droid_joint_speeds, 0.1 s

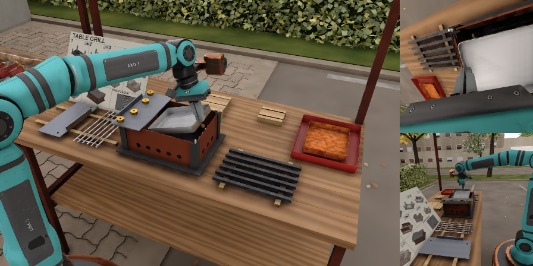R joints 3 -4 103 -18 76 -16, 634 -101 165, 9 -30 -95, -26 91 -31, 3. Base. Camera -106 -711 796, 62 52 -59, 64 -77 0

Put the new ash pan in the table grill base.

[0.05, 0.04, 0.19, 0.34, -0.15, -0.12, 1.00, 0.000, 0.000, 0.00]
